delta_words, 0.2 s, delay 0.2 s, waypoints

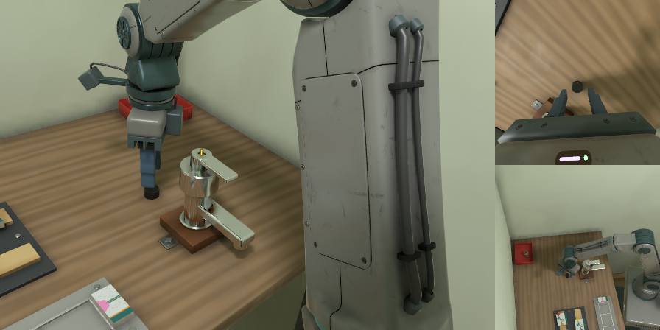R -107 403 575, 0 100 0, 0 0 100, 40. Camera 452, 6 54 84, 99 -12 0

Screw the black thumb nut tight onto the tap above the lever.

R down 5 ccw 1
